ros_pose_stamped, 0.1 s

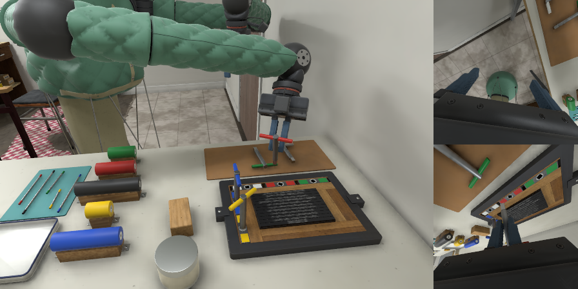R 931 -171 94, 11 -55 -83, 98 20 0, 12. L 673 90 185, 0 0 -100, 0 -100 0, 110. Camera 1120 -696 432, -49 70 -52, 83 55 -4
right_pose: {position: {x: 0.9311, y: -0.1709, z: 0.0943}, orientation: {x: 0.606, y: 0.740, z: -0.186, w: 0.225}}
right_gripper: {position: 0.0120}
left_pose: {position: {x: 0.6726, y: 0.0903, z: 0.1851}, orientation: {x: -1.000, y: 0.000, z: 0.001, w: 0.001}}
left_gripper: {position: 0.1100}

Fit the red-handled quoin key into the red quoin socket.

right_pose: {position: {x: 0.9452, y: -0.1723, z: 0.0856}, orientation: {x: 0.601, y: 0.709, z: -0.239, w: 0.281}}
right_gripper: {position: 0.0000}
left_pose: {position: {x: 0.6724, y: 0.0904, z: 0.1852}, orientation: {x: -1.000, y: 0.000, z: 0.000, w: 0.001}}
